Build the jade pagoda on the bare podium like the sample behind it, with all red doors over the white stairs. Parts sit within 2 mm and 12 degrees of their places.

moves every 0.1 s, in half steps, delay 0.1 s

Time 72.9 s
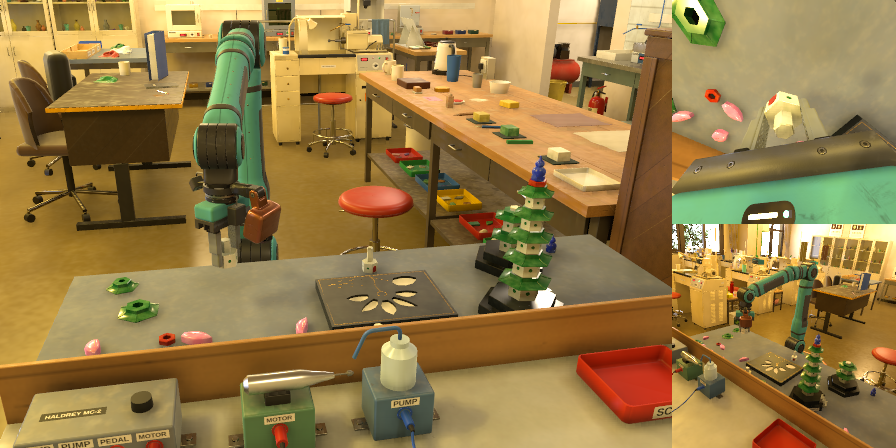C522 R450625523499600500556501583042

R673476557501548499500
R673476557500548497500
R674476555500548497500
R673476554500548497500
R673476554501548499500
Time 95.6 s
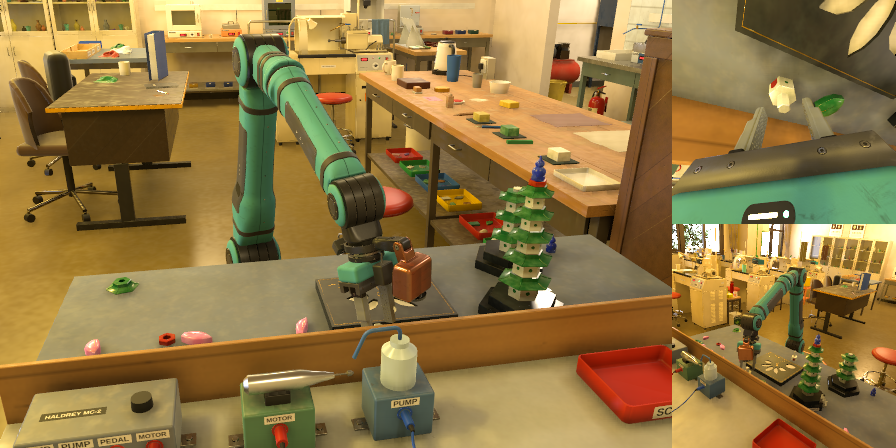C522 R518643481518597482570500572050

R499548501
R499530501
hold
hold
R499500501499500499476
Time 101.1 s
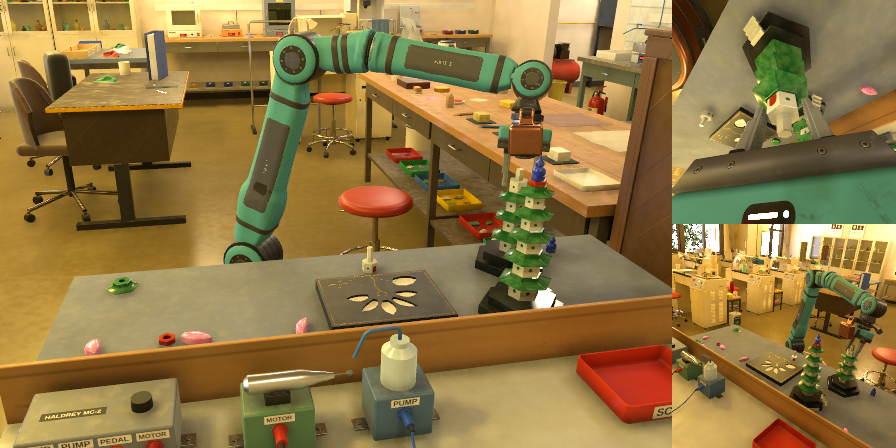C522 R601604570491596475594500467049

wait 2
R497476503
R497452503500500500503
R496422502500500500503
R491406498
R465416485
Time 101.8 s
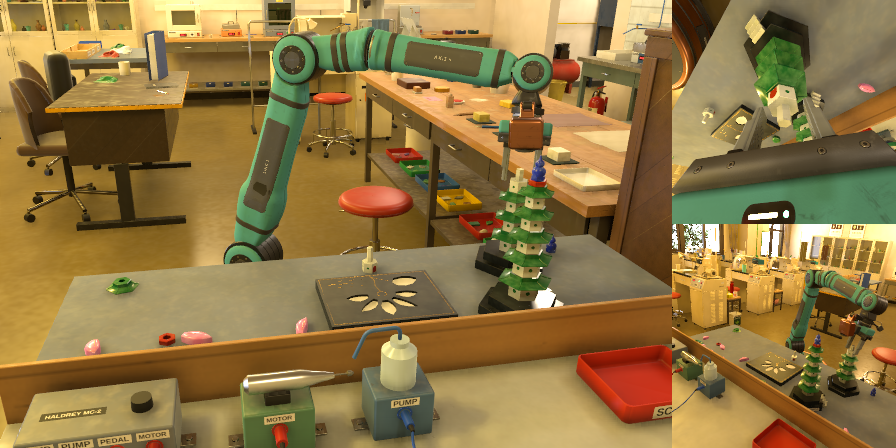C522 R601597570491596475594500467052

R433438466
R395468446501500499500
R368494431
R353514424503500497500
R346526422504502498500
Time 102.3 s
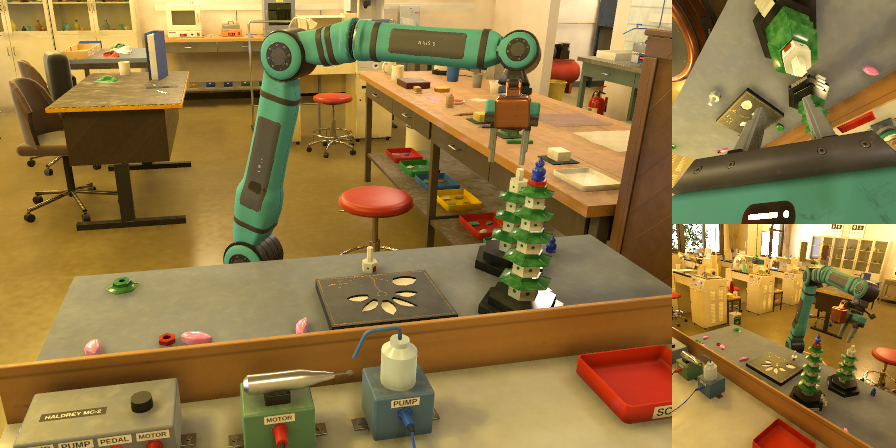C522 R586588561492597476595500467052

R346532422504502498500
R343536423504502498500
R345536421504502498500
R343536423506502497500
R345536421507504498500
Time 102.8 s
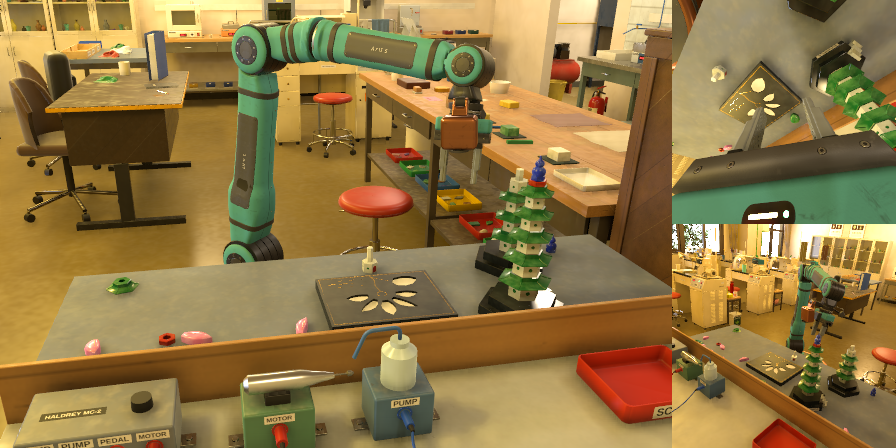C522 R556595546493598480594499466052

R345538421
R345538421506502500500
R345538421504502498500
R345536421504502498500
R345538421506502497500
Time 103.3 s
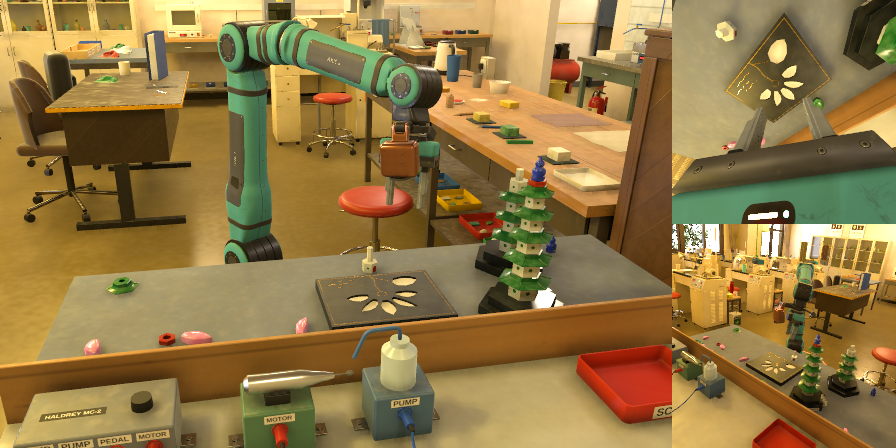C522 R527603530494599484594500465052

R345538421506502500500
R343538420504504498500
R343538420504504498500
R343538420504504498500
R345536418506502500500
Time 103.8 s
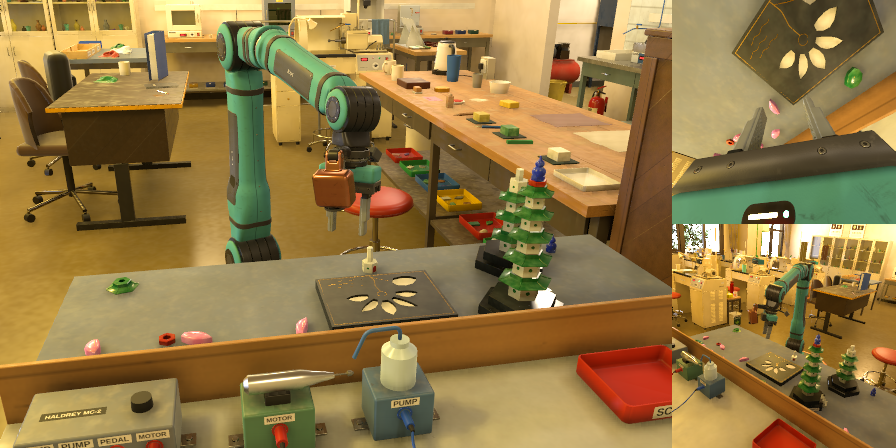C522 R498611515496599488593499463052

R345536418506502500500
R345538418506502500500
R345538418506502497500
R346538420506502497500
R345538418504502498500
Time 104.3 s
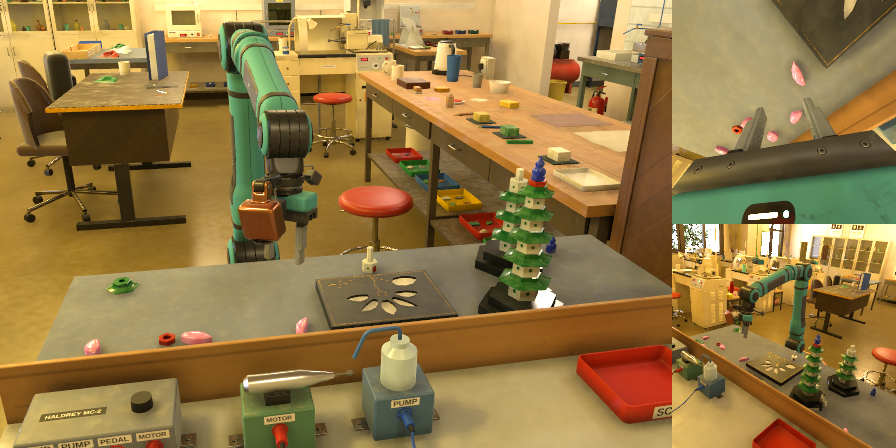C522 R469618499498600492592499462052

R345538418506502500500
R345538418506502500500
R345538418506502500500
R345538418506502500500
R346540420504502498500
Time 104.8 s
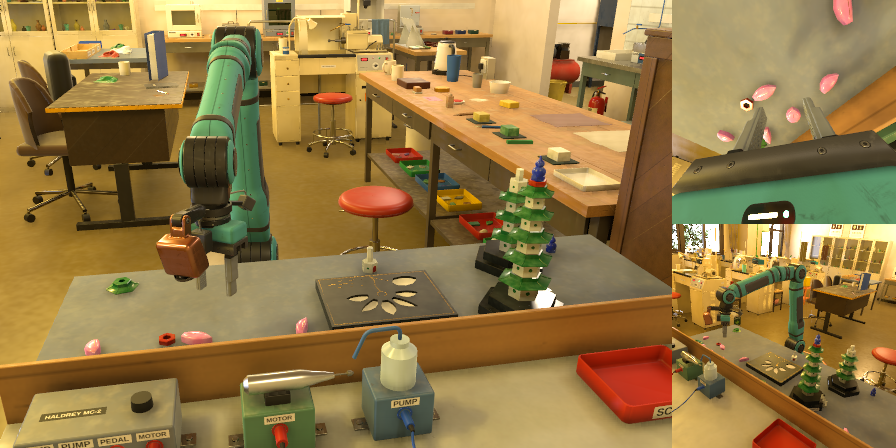C522 R439626483499600497592499460052

R346542420504502498500
R350544421504502498500
R360548425
R379552436
R403552447
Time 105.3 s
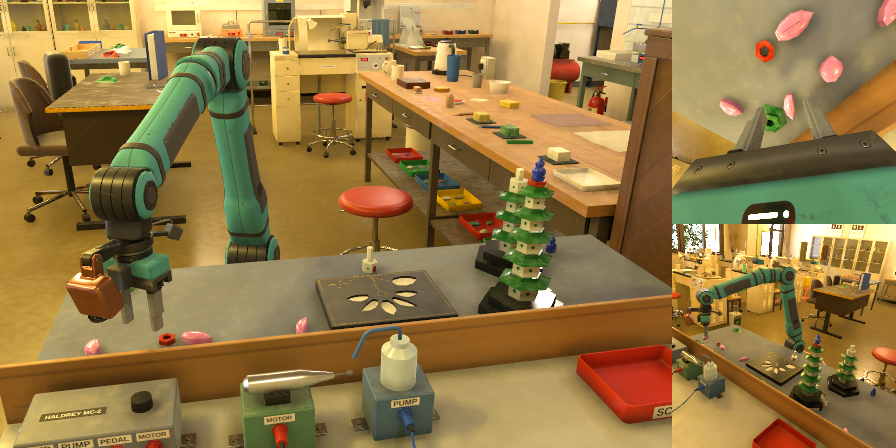C522 R411634468501600500591499459052

R433546464
R458538478
R480524490
hold
hold
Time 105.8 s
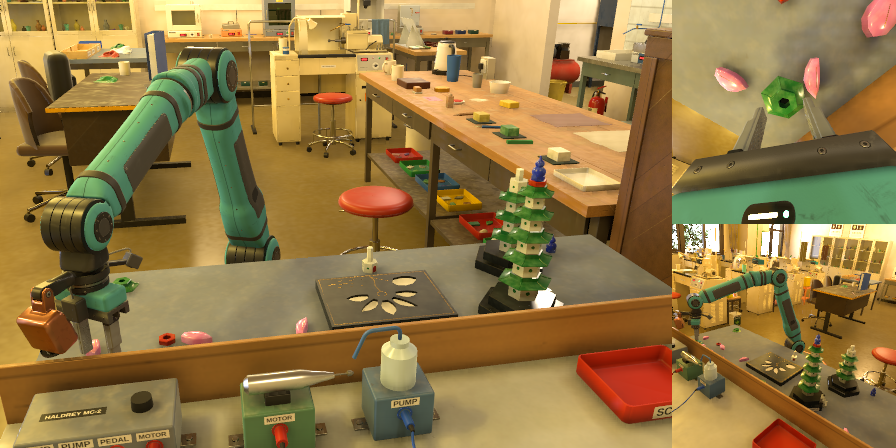C522 R399643462501600500591499459052

hold
R501498501
hold
hold
hold
R504498501
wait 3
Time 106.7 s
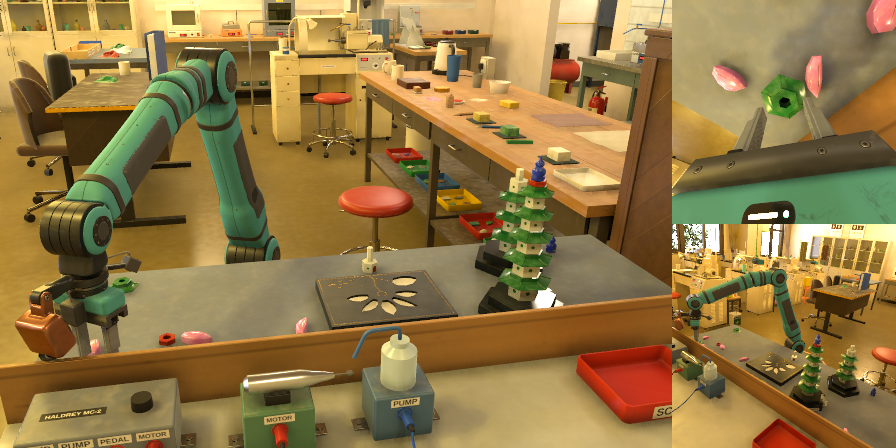C522 R400643462500600500591499459052

hold
R503512503
R503526503501500501500
R503534503
R503534503503500500475
R503534503
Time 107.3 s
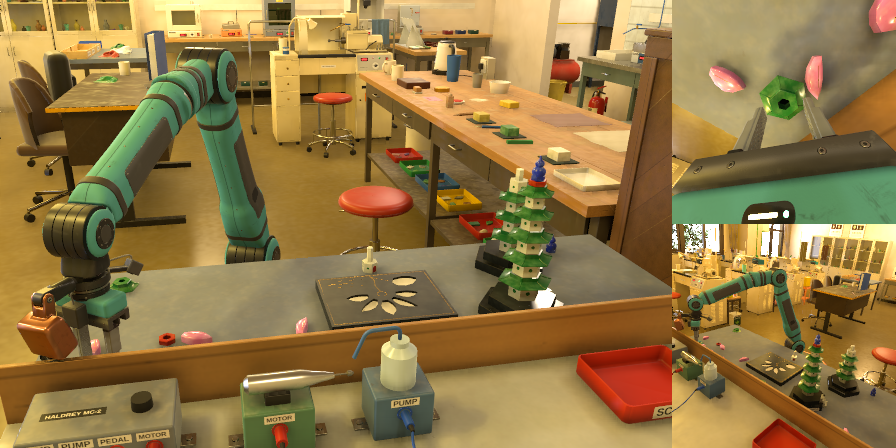C522 R400645462499600497591500459049

hold
hold
hold
hold
hold
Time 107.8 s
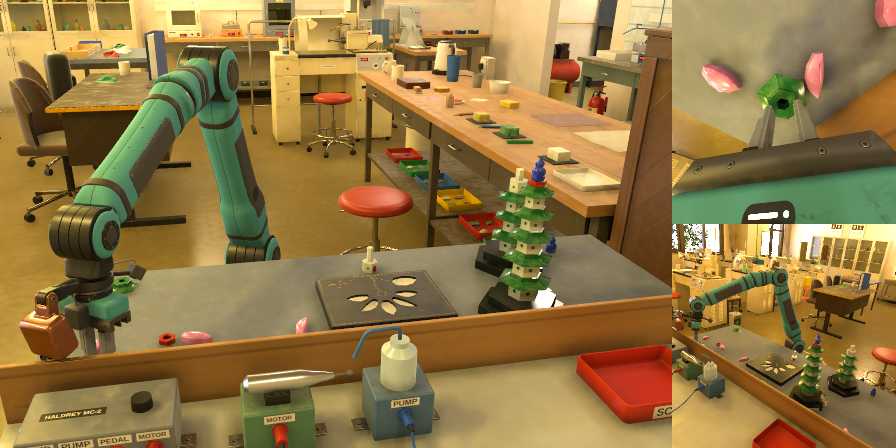C522 R399646461498600493591499459027

R505504510518500495524
R505484510
R503468508517502494500
R502456507513508495500
R502452504508528497500
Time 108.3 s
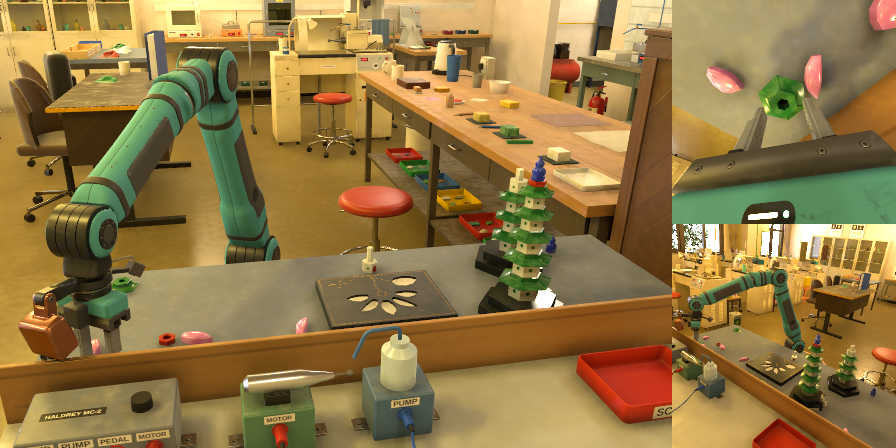C522 R400643461500600498591500458051

R502458504504548498500
R502472504503572500500
R500484503500586500500
R500494503500596500500
R501500501500598500500
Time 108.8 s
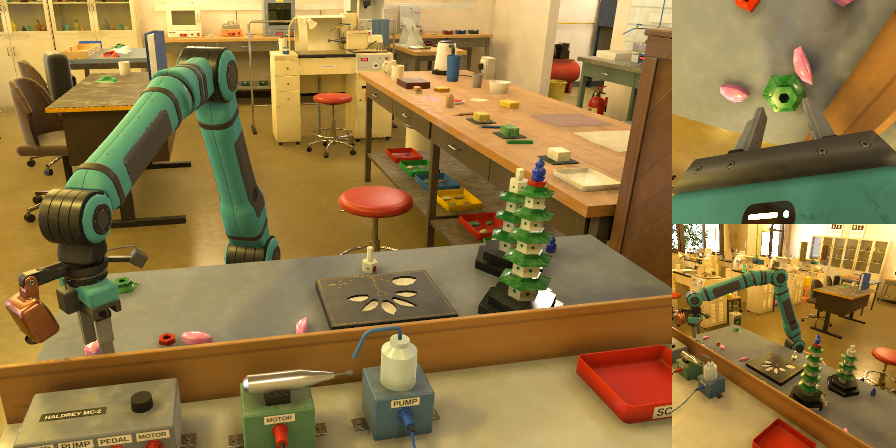C522 R400638462500600500564500423051

R501506501500594500500
R501510501500584500500
R501514501500566500500
R501516501500548500500
R501512501
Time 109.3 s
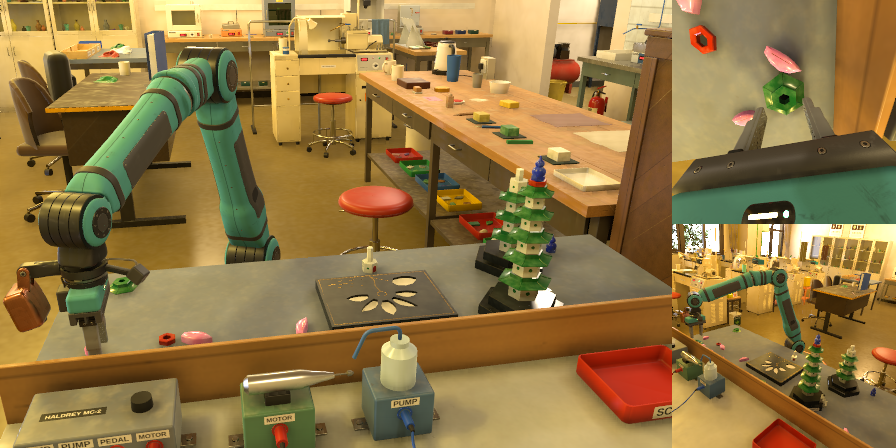C522 R400640462501600500516500401051

hold
hold
hold
hold
R501516501
R501534501501500501500
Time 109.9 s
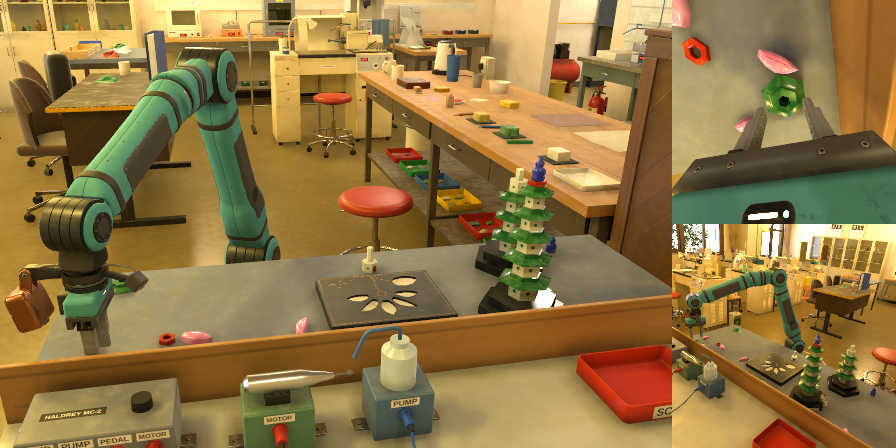C522 R400642462501600500511500401051

R501544501
R501540501
R500526503
hold
R501504501
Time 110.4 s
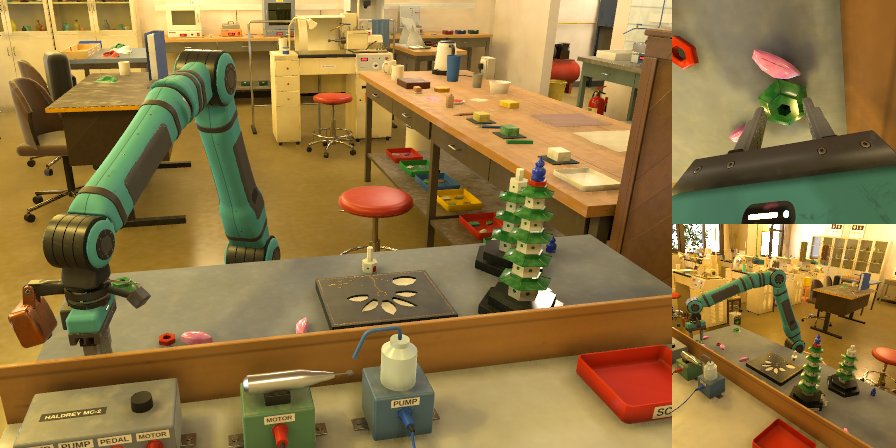C522 R400649462500600501511501401051

R501500501499500501476
hold
hold
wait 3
R503476503
R507452504
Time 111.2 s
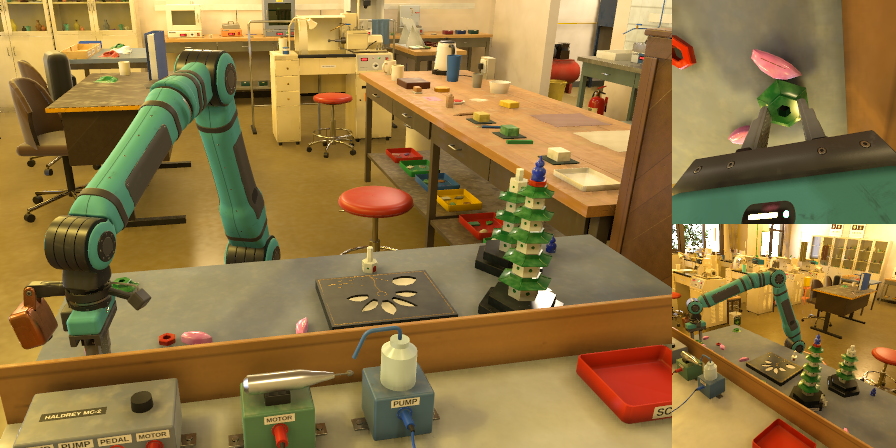C522 R400649462500600500511500401038

R531420517
R557400533
R593396552
R619406565
R638420574
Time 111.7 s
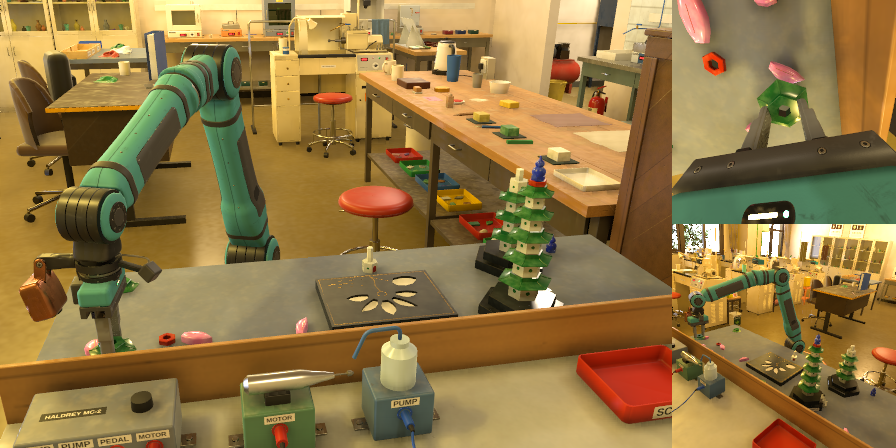C522 R409634466499600500510500401038

R648432581501498499500
R651442583
R653448585
R654450586500498497500
R656450585
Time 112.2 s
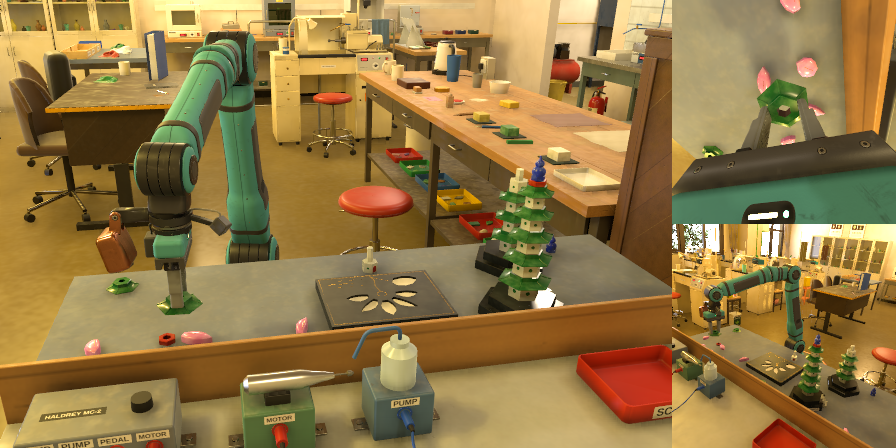C522 R436622481499600500511500401038

R656450585499496499500
R656450585
R654452586
R654452586501498499500
R654452586
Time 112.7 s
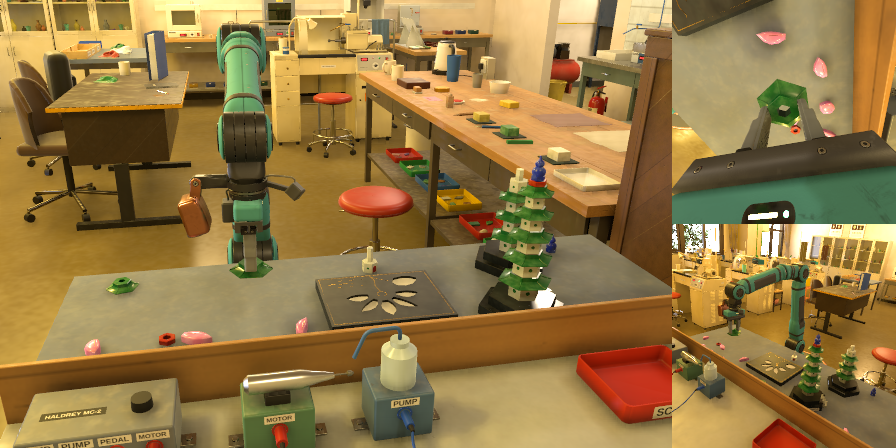C522 R466613497499600499513500401038

R656450585501498499500
R656450585501498499500
R656450585501496499500
R653452585
R653452585
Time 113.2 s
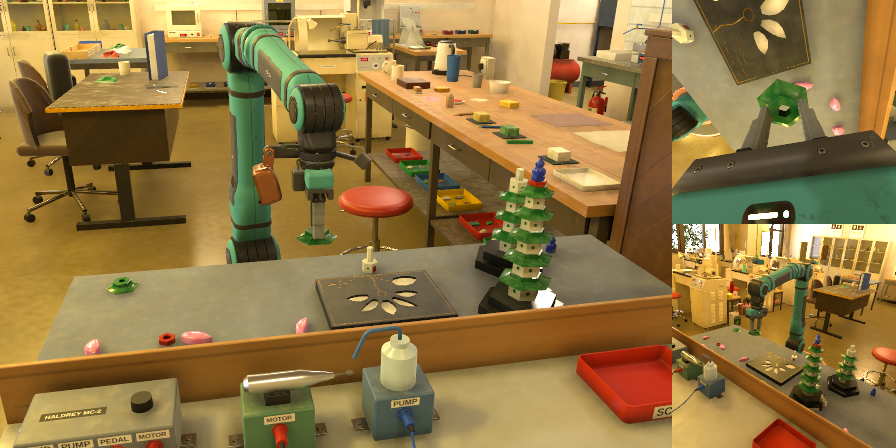C522 R495604513499600500514500401038

R653450585501498499500
R656450585
R656450585501498499500
R656452585
R654450586500496497500
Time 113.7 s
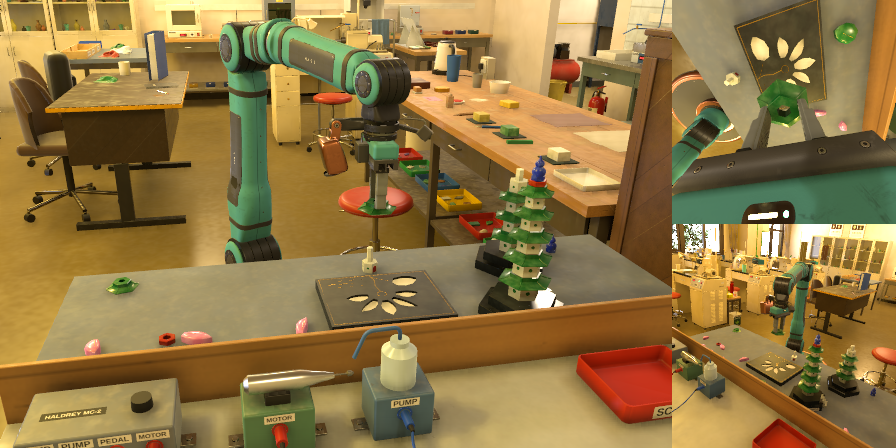C522 R525596529499600500516500401038

R654452586
R654454586
R656454585501498499500
R657458586501498499500
R657462586
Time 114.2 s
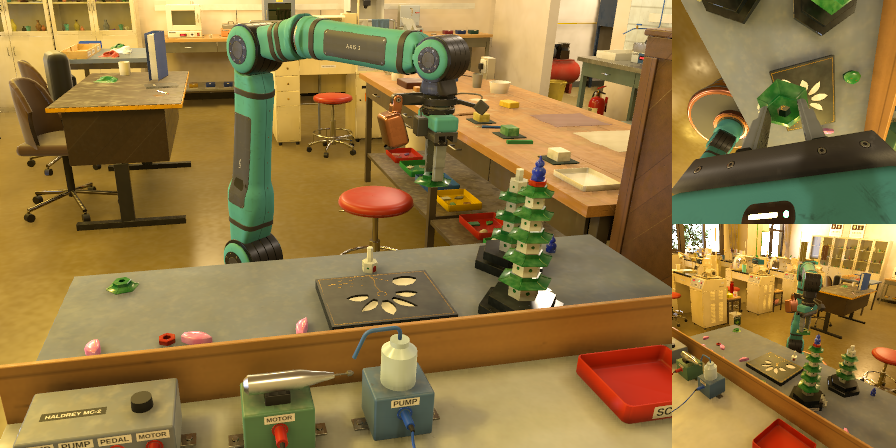C522 R554587545499600500517500401038

R659468587501498499500
R659474587
R654484586501498499500
R648494581
R629508572
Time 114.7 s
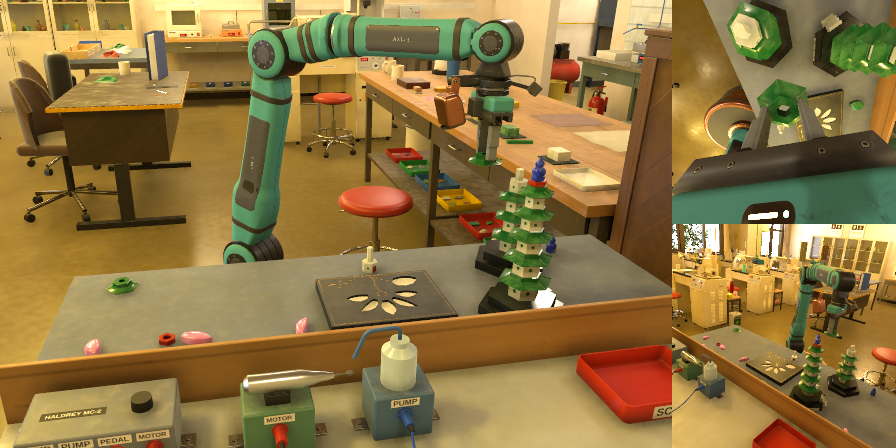C522 R584582561499600500518500402038

R608520560
R574528543
R545530528
R522522515
hold
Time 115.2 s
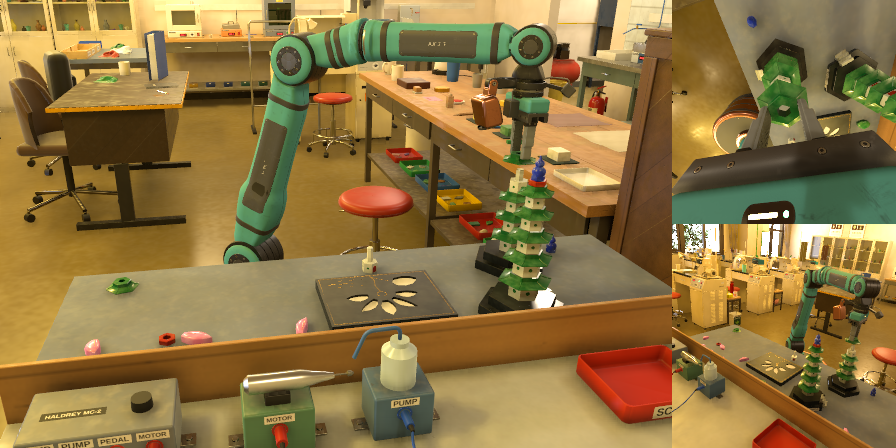C522 R601586570500600500518500402038

hold
hold
R499498501
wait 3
R496496502
R493496502
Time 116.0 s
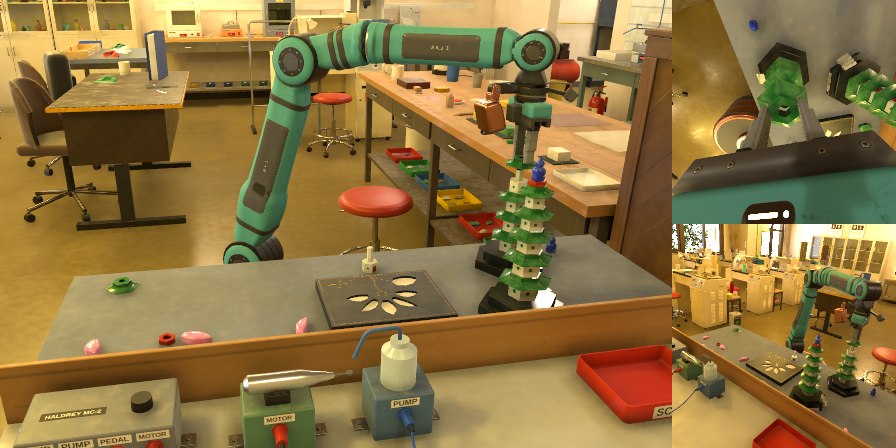C522 R602588571500600500519500402038

hold
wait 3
R499498501500498500500
R497500503
R497504503500496500500
R497508503
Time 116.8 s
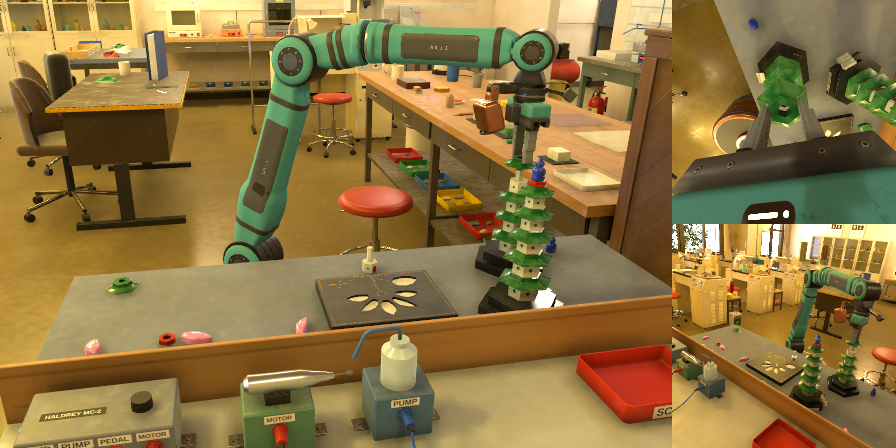C522 R601588571500600501519501402038

R497510503
R499512501
R499512501
R499514501
R499514501
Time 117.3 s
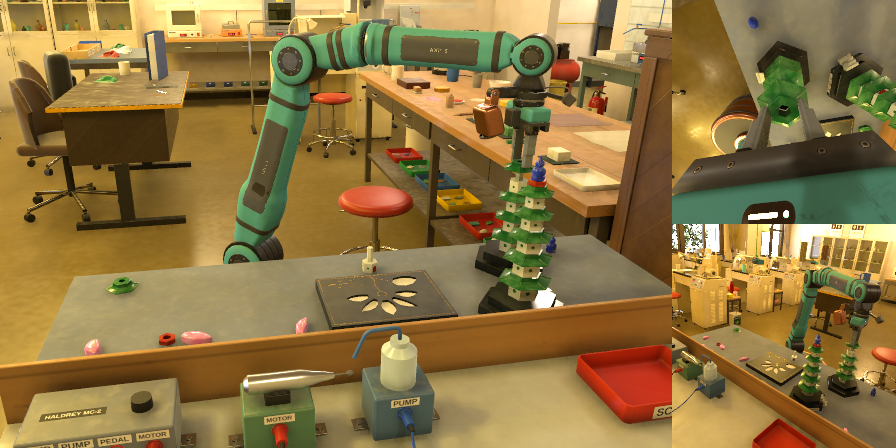C522 R601591571500600501520501402038

R497514503
R497512503
R497512503
R499512501
R499512501
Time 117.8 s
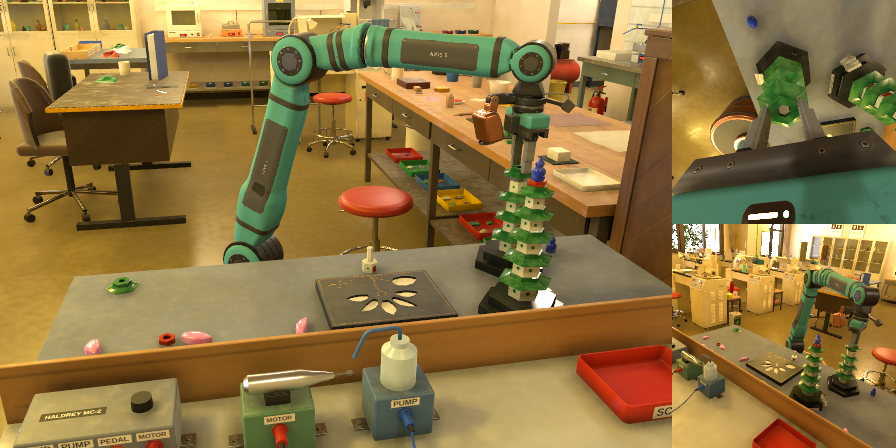C522 R601594571500600501520501402038

R499510501
R499508501
hold
R497500503499500499513
hold
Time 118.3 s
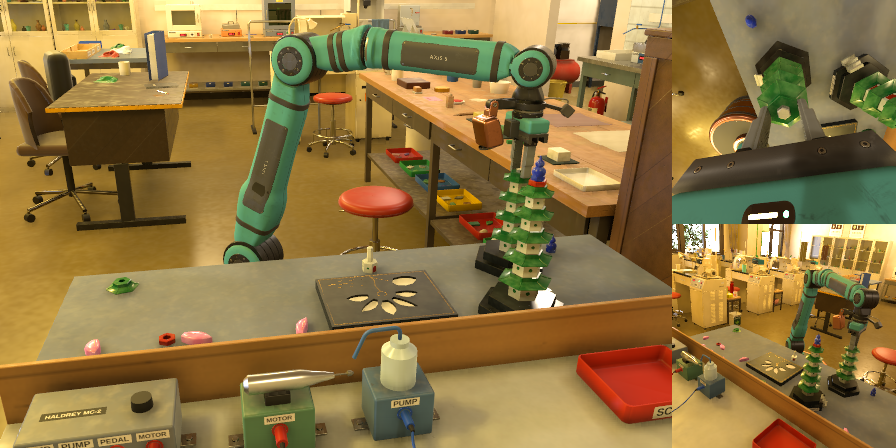C522 R602596571500600501520501402039

hold
hold
R497498500
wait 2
R499476501500500500494
R494458503
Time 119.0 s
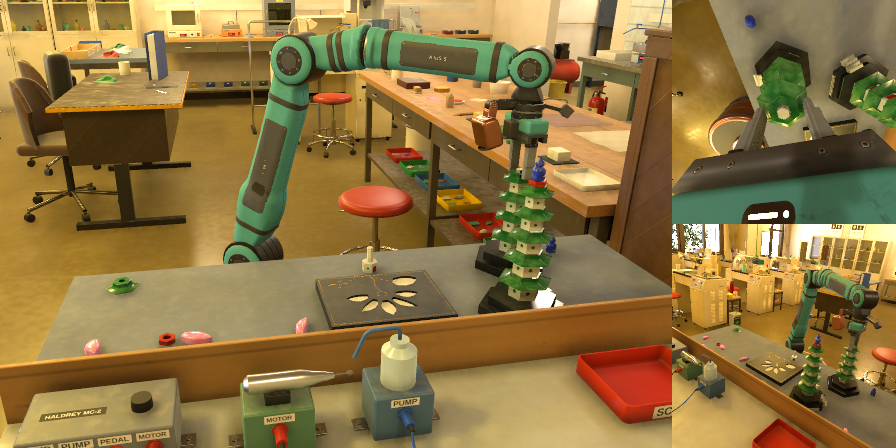C522 R601596571500600500520500402045

R473452500
R445464498500498500506
R406492493500490500500
R375520492500482500500
R355546490500476500500
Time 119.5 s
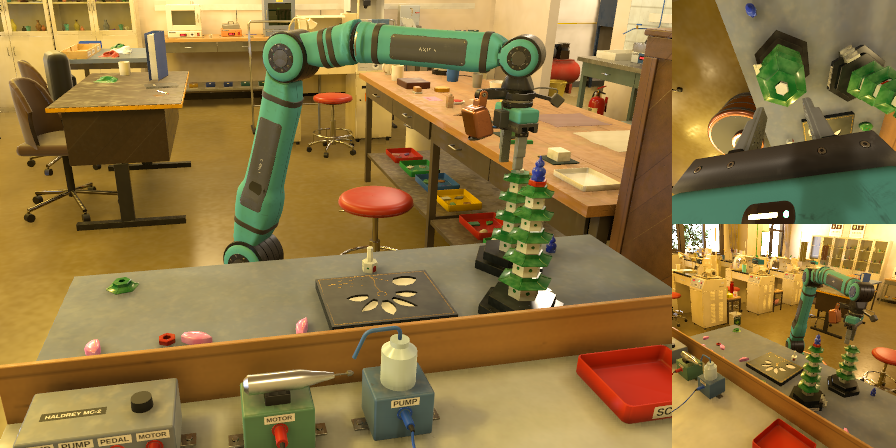C522 R590592570500600500524500403051

R345562489500472500494
R342572492499470501500
R341578491499470501500
R341580491499470501500
R342580489499470501500
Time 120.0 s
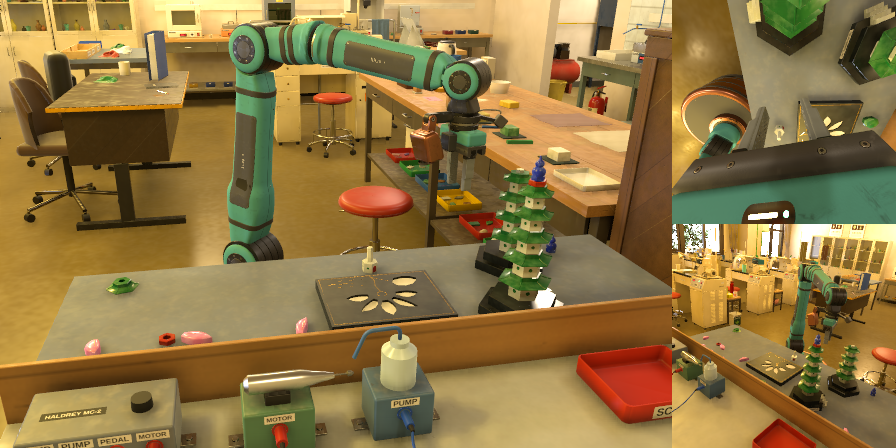C522 R561605567500600500542500409045

R342580489499468501500
R344580491499468501500
R349582490500470500500
R359582491500474500500
R379578493500480500500
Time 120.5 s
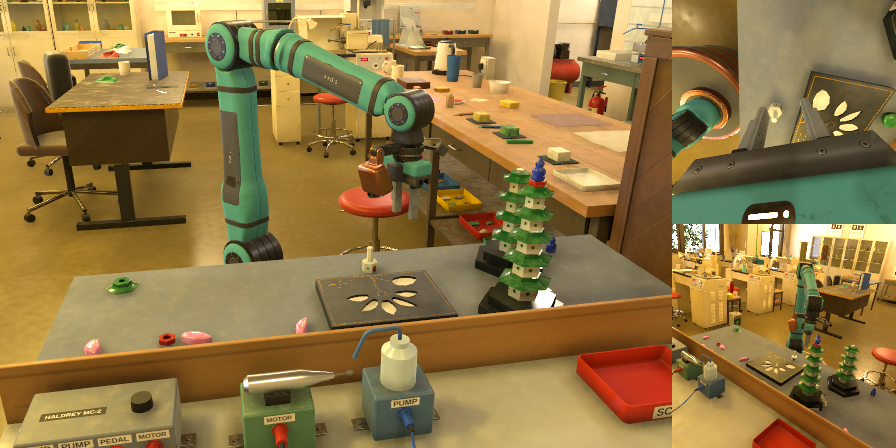C522 R532621565500600500560500420045

R402572495499486501500
R432558498
R457546499
R477528501
hold
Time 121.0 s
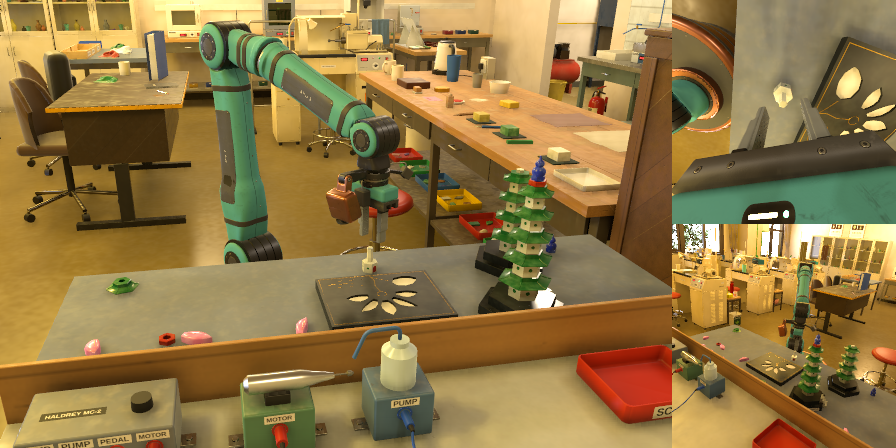C522 R519633564500600500565500424045

hold
hold
hold
R499522501
R499548501500498500500
R499574501
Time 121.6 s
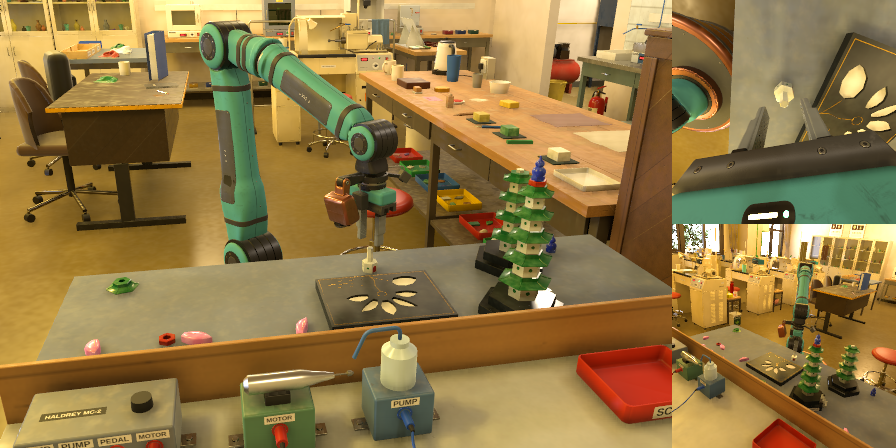C522 R518635564500600500565500424045

R499584501
R499574501
R499556501
R499534501
R499516501
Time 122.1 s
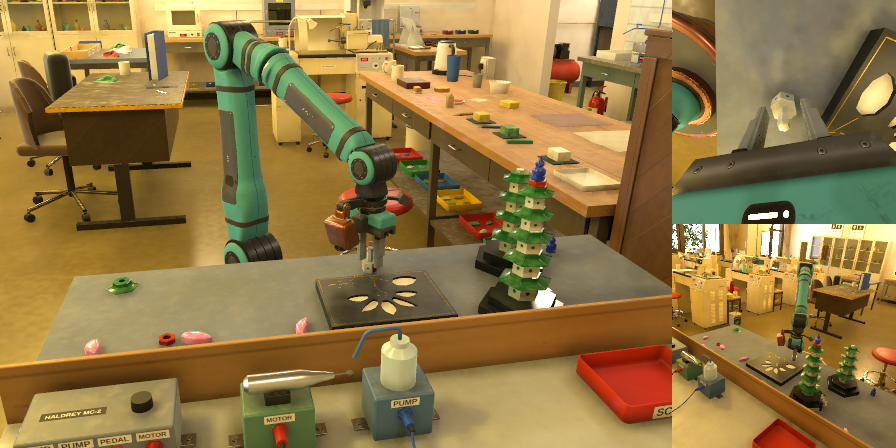C522 R518649564499600500565500424045

hold
R499500501499500499476
hold
hold
hold
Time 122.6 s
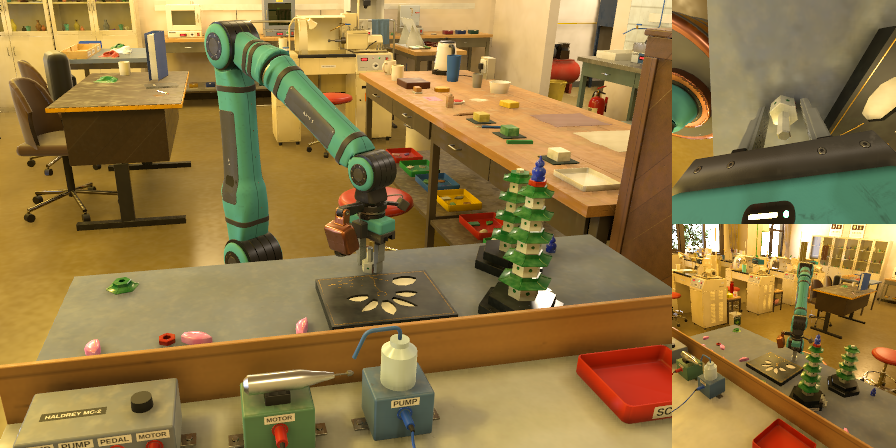C522 R518651564500600500565500424045

hold
hold
hold
hold
R499476501
R503452503500498500500
